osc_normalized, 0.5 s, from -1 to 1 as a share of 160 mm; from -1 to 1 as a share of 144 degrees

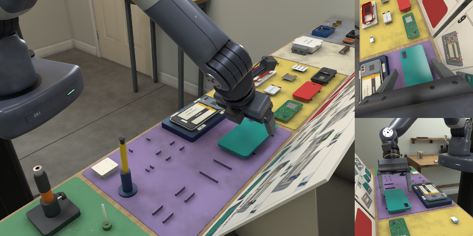R 643 156 48, 19 54 -82, 94 -33 0, 91. Base. Camera 713 -456 449, -33 77 -55, 92 38 -1

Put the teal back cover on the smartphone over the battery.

[0.001, -0.002, -0.036, 0.000, 0.000, 0.000, -0.66, 0.000, 0.000, 0.000]
